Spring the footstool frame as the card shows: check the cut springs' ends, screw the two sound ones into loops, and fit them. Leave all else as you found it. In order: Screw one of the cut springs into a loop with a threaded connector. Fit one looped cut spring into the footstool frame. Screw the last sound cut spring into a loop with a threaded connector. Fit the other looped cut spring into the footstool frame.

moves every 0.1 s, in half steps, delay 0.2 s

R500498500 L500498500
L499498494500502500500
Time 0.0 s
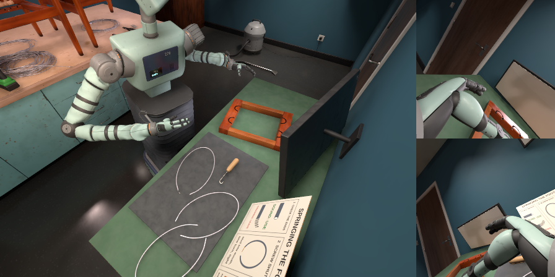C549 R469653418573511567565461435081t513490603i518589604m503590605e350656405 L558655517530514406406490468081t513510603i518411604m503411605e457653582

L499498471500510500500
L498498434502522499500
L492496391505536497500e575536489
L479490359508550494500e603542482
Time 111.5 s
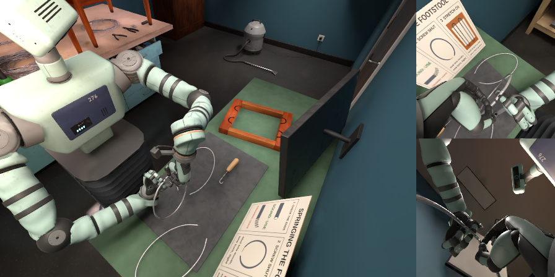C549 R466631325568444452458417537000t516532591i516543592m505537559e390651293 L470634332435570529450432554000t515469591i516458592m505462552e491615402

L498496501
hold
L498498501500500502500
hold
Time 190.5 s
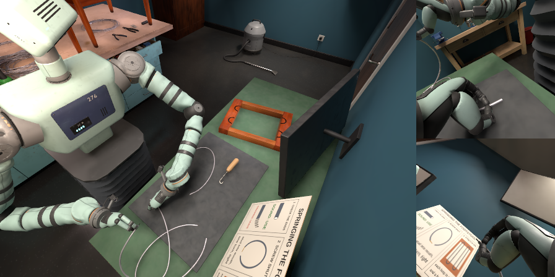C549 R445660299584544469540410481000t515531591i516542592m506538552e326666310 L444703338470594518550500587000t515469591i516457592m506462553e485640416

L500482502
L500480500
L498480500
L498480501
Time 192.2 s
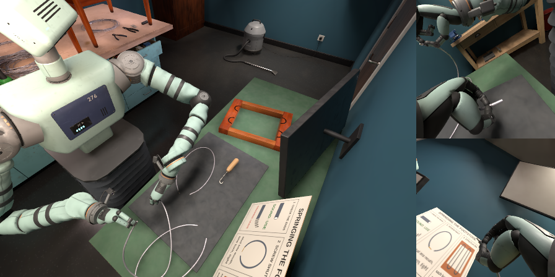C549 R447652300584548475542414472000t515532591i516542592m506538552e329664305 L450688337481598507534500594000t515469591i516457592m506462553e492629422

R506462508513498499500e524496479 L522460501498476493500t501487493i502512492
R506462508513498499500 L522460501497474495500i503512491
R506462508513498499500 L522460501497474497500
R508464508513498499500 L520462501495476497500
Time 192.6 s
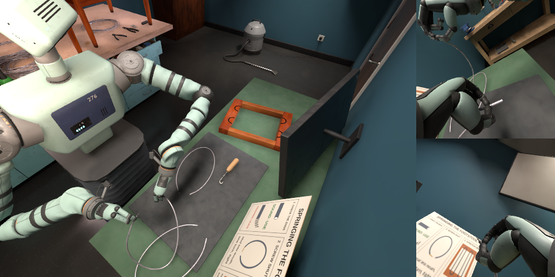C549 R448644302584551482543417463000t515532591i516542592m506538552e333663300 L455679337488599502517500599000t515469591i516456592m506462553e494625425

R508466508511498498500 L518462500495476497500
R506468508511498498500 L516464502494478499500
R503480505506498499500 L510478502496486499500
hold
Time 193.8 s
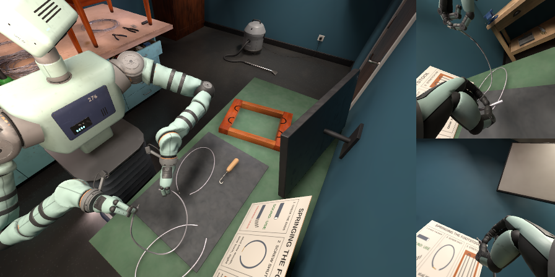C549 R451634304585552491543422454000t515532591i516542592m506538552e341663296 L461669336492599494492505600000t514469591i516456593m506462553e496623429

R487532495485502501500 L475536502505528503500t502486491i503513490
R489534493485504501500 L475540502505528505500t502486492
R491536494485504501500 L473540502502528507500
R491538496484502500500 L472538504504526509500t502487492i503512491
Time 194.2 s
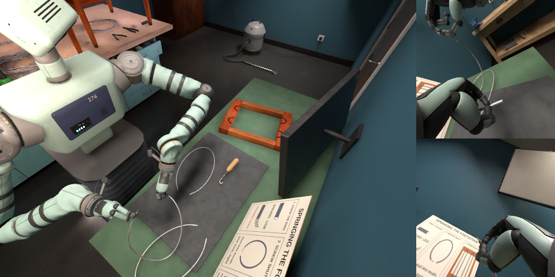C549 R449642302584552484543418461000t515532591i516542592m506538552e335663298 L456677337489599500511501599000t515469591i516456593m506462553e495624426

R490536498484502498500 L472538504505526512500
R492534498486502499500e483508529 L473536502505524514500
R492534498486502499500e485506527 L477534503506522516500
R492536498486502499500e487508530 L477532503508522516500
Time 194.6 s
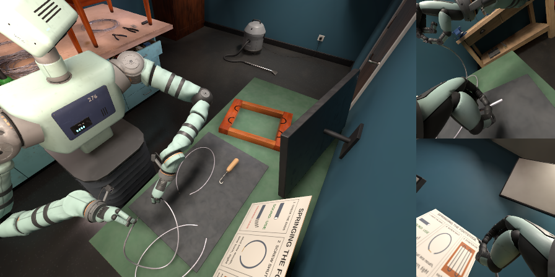C549 R447650300584549476542414471000t515532591i516542592m506538552e329664305 L450687337483598506532499595000t515469591i516457592m506462553e493627422

R494534499486502497500e491510529 L477534503506520516500t502486491i503513490
R496522499490500498500e495506519 L483540502503514511500t503484490i504515488
R498510501496500501500 L491542502502506507500t502486492i503513491
L496526501501502502500t502484490i503515488
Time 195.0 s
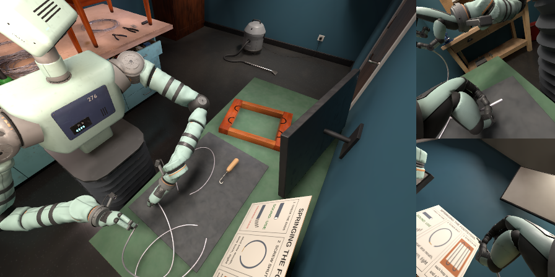C549 R446658299584544469540411479000t515532591i516542592m506538552e326666311 L445695337473595515547500588000t515469591i516457592m506462553e490633417

Lt503482488i504517486
Lt502485491i503514490
Lt502487493i503512492
hold
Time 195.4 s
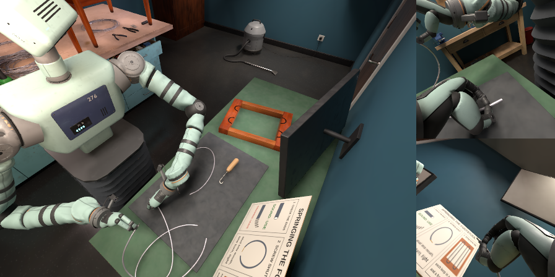C549 R446660299584544469540410481000t515532591i516542592m506538552e326666312 L444701337470594517550500586000t515469591i516457592m506462553e487637416

hold
Lt501492495i502507494m500500502
Lt500500498i500497498m500501503
Lt500506499i499490499m500501508
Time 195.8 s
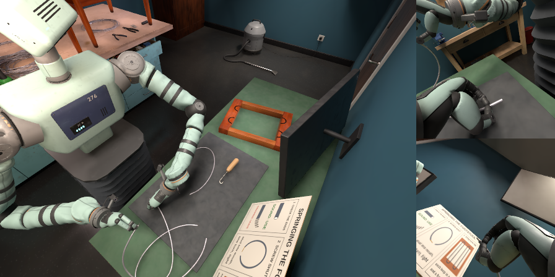C549 R446660299584544469540410481000t515532591i516543592m506538552e326666312 L444701337470594517550500587000t515469591i516457593m506462553e487637416

Lt500508500i499489499m500501505
Li499491500
Li499496500m499500504
Lt500501500
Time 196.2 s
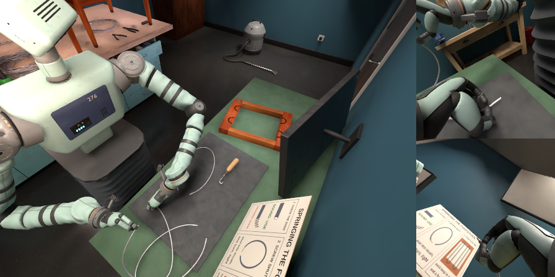C549 R446660299584544469540410481000t515532591i516543592m506538552e326666312 L444701337470594517550500587004t514473590i515449591m506464559e487637416

hold
Li500501500
hold
hold
L491498496499492498500
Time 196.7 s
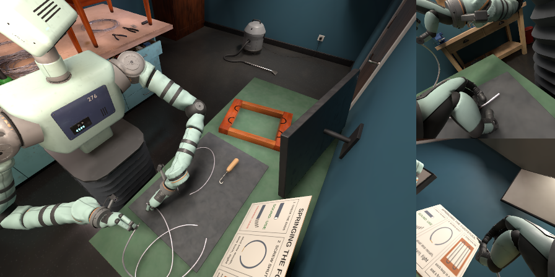C549 R446660299584544469540410481000t515532591i516543592m506538552e326666312 L444701337470594517550500587010t514476590i514445591m505464563e487637416

L484498490497484495500
L486498490497486495500e503494495
L493502496499492498500e501496494
R498498501498500500500 L496506499
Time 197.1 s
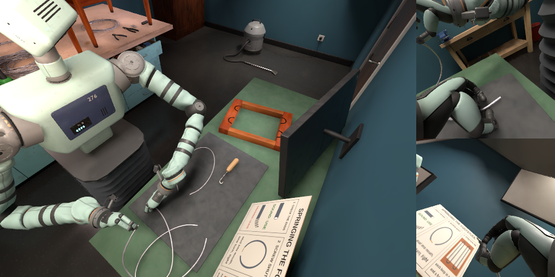C549 R446660299584544469540410481000t515532591i516543592m506538552e326666312 L442701336471595514544500590009t514476590i515445591m505464563e487637416

L498506500
L500508502
L499506504
L500502502
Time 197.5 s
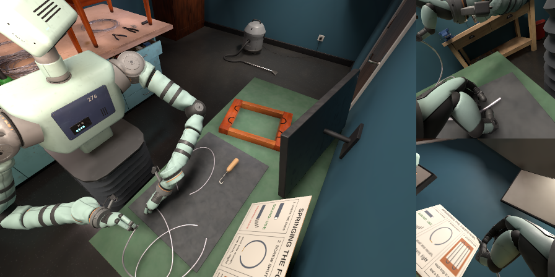C549 R445660299584544468540410482000t515532591i516543592m506538552e326666312 L441703335472595513542500591009t514476590i515445591m505464563e487637415

L500500502
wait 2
Lt500496501i500504501
hold
Li501505500
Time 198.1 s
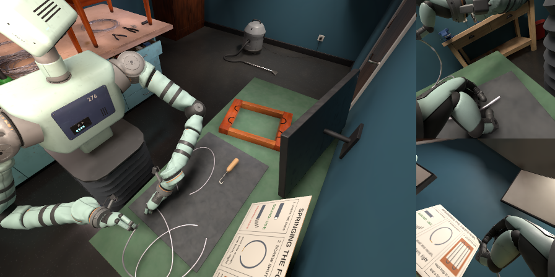C549 R445660299584544468540410482000t515532591i516543592m506538552e326666312 L441704335472595513542500591009t515476590i515445591m505464563e486637415

Lt500497500i501505500
Li501505500
Li500505500
Lt499498500i500505500
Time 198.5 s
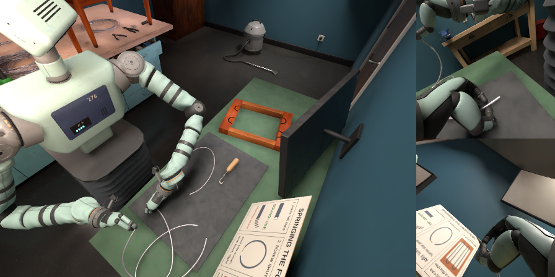C549 R445660299584544468540410482000t515532591i516543592m506538552e326666312 L441704335472595513542500591003t515473591i515450592m505464563e486637415

Lt499497500i500505500
Lt500496500i501505499
Lt500496500i501505499
Lt500495500
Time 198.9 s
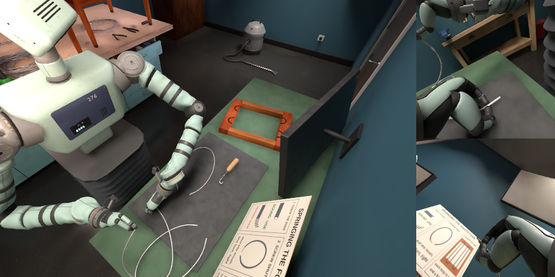C549 R445660299584544468540410482000t515532591i516543592m506538552e326666312 L441704335472595513542500591000t515471590i516455592m505464563e486637415

Lt501491495i502509494m500500499
Lt502482489i504517487m501500497
Lt504476482i506522480
Lm500500497
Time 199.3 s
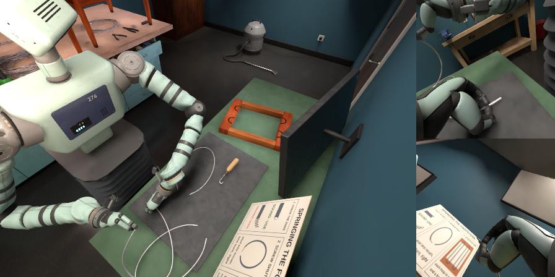C549 R445660299584544468540410482000t515532591i516543592m506538552e326666312 L441704335472595513542500591000t515469591i516456592m505464562e486637415

Lm500500497
hold
Lm500500497
hold
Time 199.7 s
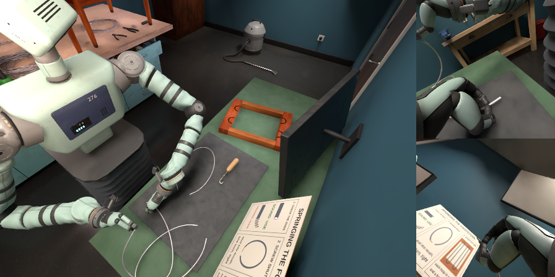C549 R445660299584544468540410482000t515532591i516543592m506538552e326666312 L441704335472595513542500591000t515469590i516457592m505464559e486637415

Lm500500497
Rt500511495
Lm500500498
L498498501m500499498
L498494501
L498488501
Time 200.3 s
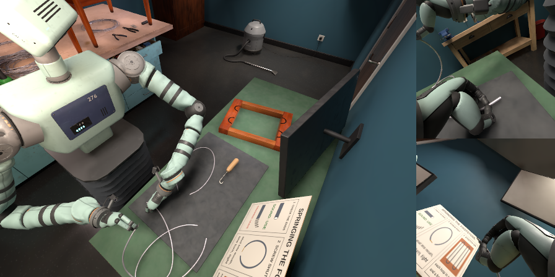C549 R445660299584544468540410482000t515532591i516543592m506538552e326666312 L441704335472595513542500591000t515469590i516457592m506463554e486637415

L500484502t503478484i505521482
R500496502 L500482502t502481488i504518486m500499499
L500480502t501485491i503514490m500499498
L500480500t501487493i503512492m500499499
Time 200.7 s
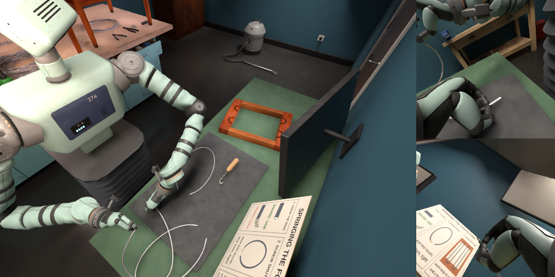C549 R445660299584544468540410482000t515532591i516543592m506538552e326666312 L441702335472595513542500591000t515469591i516457592m506463553e487636415

L498480500
L498482501i503513491m500500501
L500486502
hold
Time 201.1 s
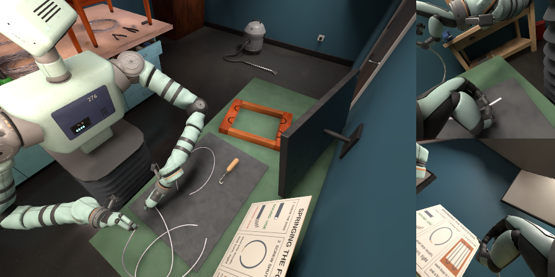C549 R445660299584544468540410482000t515532591i516543592m506538552e326666312 L441698335472595513542500591000t515469591i516456593m506461552e488634415

hold
L498496501
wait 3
R501482502506500499500 L512482503496494491500
R503468503512498501500 L522468503492490482500
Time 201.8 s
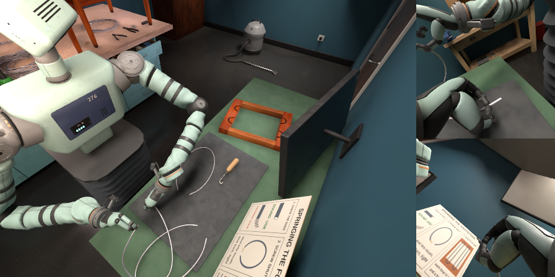C549 R445660299584544468540410482000t515532591i516543592m506538552e326666312 L441697335472595513542500591000t515469591i516456593m506462552e489633415

R505462505514498501500 L526462504493488480500t501486492i503514490
R505462505514498501500 L526462504493486480500t502483490i504516488
R505462505514498501500 L524460504494486482500t502481488i504518486
R507460506514498501500 L526460504494484482500t501485491i503514489
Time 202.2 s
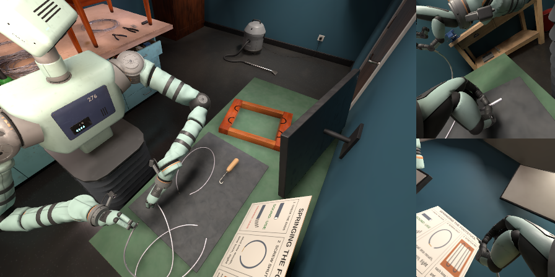C549 R446655300584547473541412475000t515532591i516543592m506538552e327666309 L446691335482598508536499593000t515469591i516456593m506462552e492628417

R507460504512498501500 L526460504496482485500t501487492i503513491
R507460504512498501500 L524458502495482486500
R509462506512498501500e527492472 L524458502497480489500
R511462507512498501500 L524458502496478491500
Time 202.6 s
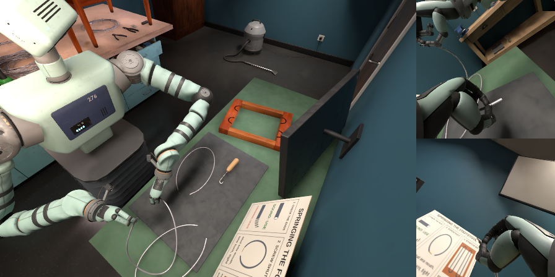C549 R448647301584550479542416466000t515532591i516543592m506538552e331664303 L452683336494600502523500597000t515469591i516456593m506462552e494624421

R511462505513498499500 L524458502496478491500
R511462505511498498500 L524460502496478493500
R511462505511498498500 L522462501495476495500
R512468503509498498500 L520464503495478495500
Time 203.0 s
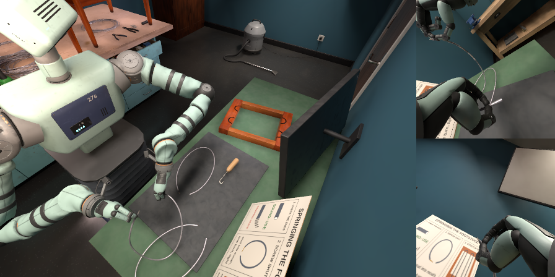C549 R451639302584552486543420459000t515532591i516543592m506538552e338663298 L458674336502600499507501600000t515469591i516456593m506462552e496621423

R508480502504498499500 L512476503497486497500
hold
R498496501
hold
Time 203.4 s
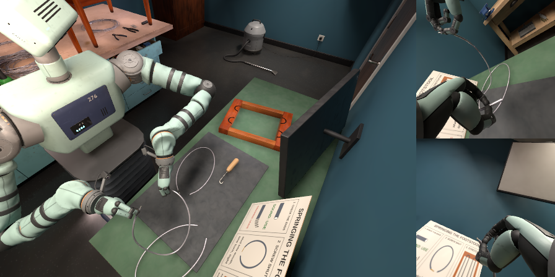C549 R453633302585552491543422455000t515532591i516543592m506538552e343663296 L463667336505600496492505600000t515469591i516456593m506462552e496619425

hold
hold
hold
hold
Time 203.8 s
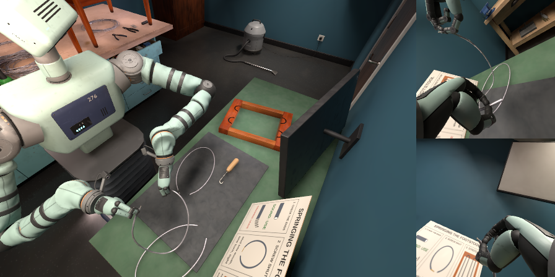C549 R453633302585552491543422455000t515532591i516543592m506538552e344663296 L463667336505600496492505600000t515469591i516456593m506462552e496619425

hold
hold
hold
R500496502502500500500 L502496500
